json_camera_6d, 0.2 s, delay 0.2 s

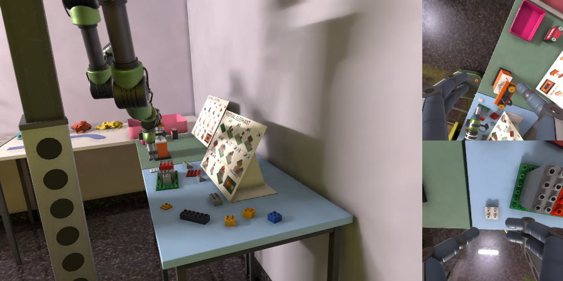R -283 86 1384, 5 96 29, 39 25 -89, 40, tips 0 -29 130, 12 27 131, -12 28 131. L -444 -274 1625, 6 96 26, 82 -20 54, 84, tips 0 51 146, 12 -50 147, -12 -50 147. Base. Camera 492, -6 -96 -26
{"right": {"position": [-0.283, 0.086, 1.384], "rotation": [0.918, -0.159, 0.362, 0.392, 0.247, -0.886], "gripper": 0.040, "thumb": [0.000, -0.029, 0.130], "index": [0.012, 0.027, 0.131], "middle": [-0.012, 0.028, 0.131]}, "left": {"position": [-0.444, -0.274, 1.625], "rotation": [-0.568, -0.181, 0.803, 0.821, -0.197, 0.537], "gripper": 0.084, "thumb": [0.000, 0.051, 0.146], "index": [0.012, -0.050, 0.147], "middle": [-0.012, -0.050, 0.147]}, "base": [0.000, 0.000, 0.000]}

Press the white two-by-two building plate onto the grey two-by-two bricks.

{"right": {"position": [-0.282, 0.112, 1.393], "rotation": [0.955, -0.132, 0.265, 0.291, 0.261, -0.920], "gripper": 0.040, "thumb": [0.000, -0.028, 0.130], "index": [0.012, 0.028, 0.131], "middle": [-0.012, 0.028, 0.131]}, "left": {"position": [-0.444, -0.274, 1.625], "rotation": [-0.568, -0.180, 0.803, 0.821, -0.197, 0.537], "gripper": 0.084, "thumb": [0.000, 0.051, 0.145], "index": [0.012, -0.050, 0.147], "middle": [-0.012, -0.050, 0.147]}, "base": [0.000, 0.000, 0.000]}
